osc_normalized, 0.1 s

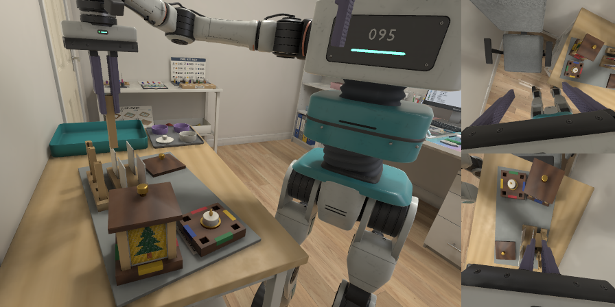R 479 -453 274, 0 -1 -100, 94 -35 1, 15. L 436 60 442, 0 0 -100, 0 -100 0, 128. Base. Camera 785 76 428, -76 -50 -40, -57 82 7

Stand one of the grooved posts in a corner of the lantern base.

[-0.014, 0.169, 0.002, 0.000, -0.005, 0.007, 1.00, 0.000, 0.000, 0.000, 0.000, 0.000, 0.000, -1.00, 0.000, 0.000, 0.000]
